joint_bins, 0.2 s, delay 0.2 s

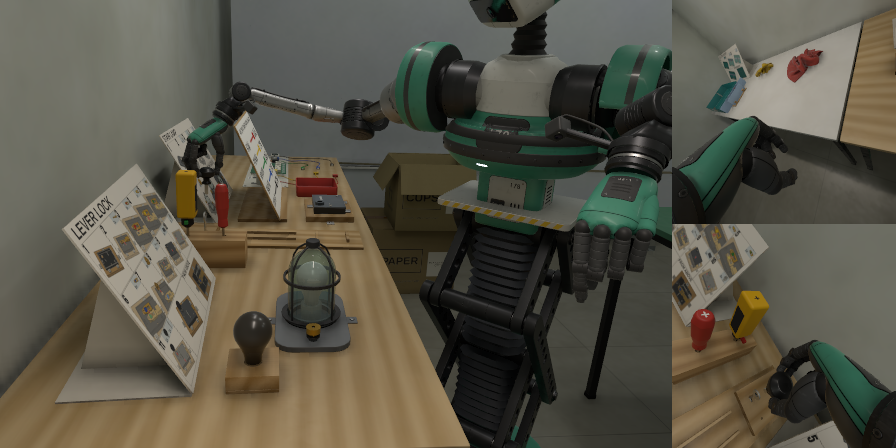R joints -46 53 71 89 79 -68 -21, 267 -701 196, 0 -1 -100, 96 -29 1, 36, tips 15 19 124, 24 69 125, 7 70 125, -9 40 58, -21 40 53. L joints 57 75 -51 127 57 -74 50, 459 258 240, 0 0 -100, -100 0 0, 15, tips 15 -26 125, 15 -68 126, 6 -43 74, -10 -40 66, -21 -39 59. Torso joints 310. Base. Camera 1096 363 488, -76 -58 -31, -62 79 4

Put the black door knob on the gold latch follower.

133 101 142 146 126 111 115 56 128 128 128 128 128 128 128 128 128 128 129 127 128 129 127 128 128 128 128 128 128 128 41 128 128 128 128 128 128 128 128 128 128 128 128 128 128 128 128 128 128 128
